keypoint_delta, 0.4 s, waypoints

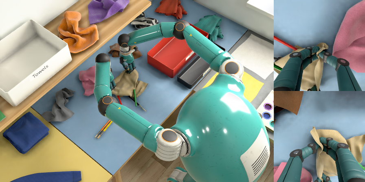R -111 1583 1250, 2 100 -3, 75 -3 -66, 0, tips 0 -5 143, 12 6 145, -12 6 145. L -218 1588 1130, 2 100 -1, -76 2 65, 0, tips 0 5 143, 12 -8 145, -12 -8 145. Base. Camera 1614, -3 82 57, 100 4 0

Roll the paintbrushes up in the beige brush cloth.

Rt500509495i500491496m500491496 L499502500499499503506499497t500490496i500509496m500509496 B500500500
